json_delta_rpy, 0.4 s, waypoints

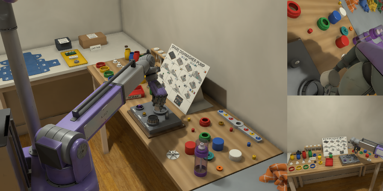R 535 385 989, -21 4 -98, 48 -86 -14, 8, tips 15 28 122, 15 69 123, 7 32 70, -8 28 64, -17 31 57. Base. Camera 101 -940 1856, 23 84 -50, 96 -29 -5

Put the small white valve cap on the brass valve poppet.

{"arm": {"position": {"x": -40.3, "y": 77.1, "z": -41.2}, "rotation": {"roll": 0.3, "pitch": -0.1, "yaw": 5.4}, "grip": 0.00, "thumb": {"thumb_x": 2.0, "thumb_y": 22.1, "thumb_z": -8.0}, "index": {"index_x": 4.0, "index_y": -24.1, "index_z": -6.8}, "middle": {"middle_x": -0.1, "middle_y": -0.1, "middle_z": -0.2}, "ring": {"ring_x": -0.2, "ring_y": 0.1, "ring_z": -1.7}, "little": {"little_x": 0.5, "little_y": 0.0, "little_z": 0.8}}, "base": {"forward": -0.1, "left": 0.0, "turn_left": 0.0}}
